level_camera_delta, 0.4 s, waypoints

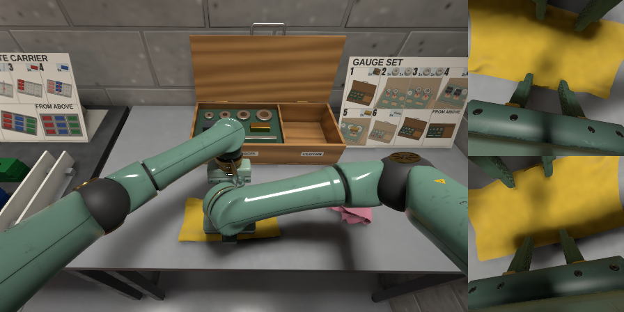R -9 568 227, 0 98 21, 100 0 0, 44. L -13 568 327, 0 98 -21, -100 -1 -3, 44. Base. Head 0 50. Camera 603, 0 77 64, 100 0 0

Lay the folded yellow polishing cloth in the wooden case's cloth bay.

R500520501500500500500 L501520494500500500500 B500500500
